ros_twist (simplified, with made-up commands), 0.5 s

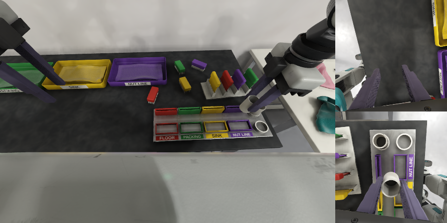R 361 -283 139, 0 1 -100, -99 12 0, 39. L 347 311 221, 0 0 -100, 100 1 0, 50. Base. Head 0 60. Camera 137 0 465, 50 0 -87, 0 -100 0

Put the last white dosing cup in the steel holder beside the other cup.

right_twist: {linear: {x: -0.064, y: -0.159, z: -0.020}, angular: {x: 0.00, y: 0.00, z: 0.26}}
right_gripper: {position: 0.033}
left_twist: {linear: {x: 0.000, y: 0.000, z: 0.000}, angular: {x: 0.00, y: 0.00, z: 0.00}}
left_gripper: {position: 0.050}
cmd_vel: {linear: {x: 0.000, y: 0.000}, angular: {z: 0.000}}
head: {pan: 0.00, tilt: 0.00}
